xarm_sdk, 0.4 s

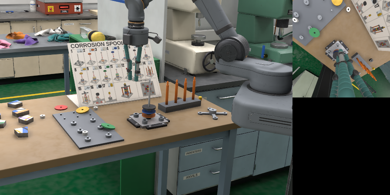R 589 -70 979, 1 0 -100, 80 -60 1, 18. Camera -2 1298 1401, 34 -88 -32, -93 -37 3
arm.set_servo_cartesian([589.1, -70.4, 978.6, 179.7, -0.6, 53.0])
arm.set_gripper_position(118)

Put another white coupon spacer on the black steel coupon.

arm.set_servo_cartesian([536.4, -64.6, 1007.2, 180.6, -0.1, 52.9])
arm.set_gripper_position(69)
